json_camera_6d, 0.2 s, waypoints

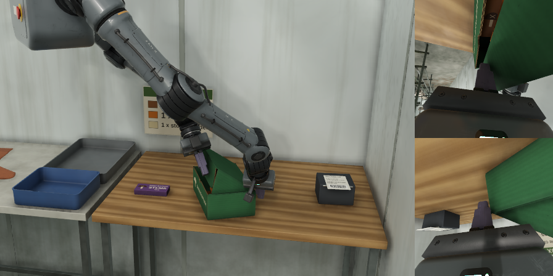R 177 183 1616, 15 56 81, -97 -9 24, 0. L -8 111 1629, 33 92 -23, 94 -31 13, 0. Base. Camera 766, 1 -95 -32
{"right": {"position": [0.177, 0.183, 1.616], "rotation": [-0.206, 0.824, -0.527, -0.966, -0.087, 0.242], "gripper": 0.000}, "left": {"position": [-0.008, 0.111, 1.629], "rotation": [-0.046, 0.260, 0.965, 0.943, -0.308, 0.128], "gripper": 0.000}, "base": [0.000, 0.000, 0.000]}

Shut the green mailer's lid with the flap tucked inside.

{"right": {"position": [0.175, 0.183, 1.617], "rotation": [-0.207, 0.825, -0.527, -0.966, -0.088, 0.241], "gripper": 0.000}, "left": {"position": [-0.013, 0.130, 1.634], "rotation": [-0.047, 0.257, 0.965, 0.942, -0.311, 0.129], "gripper": 0.000}, "base": [0.000, 0.000, 0.000]}
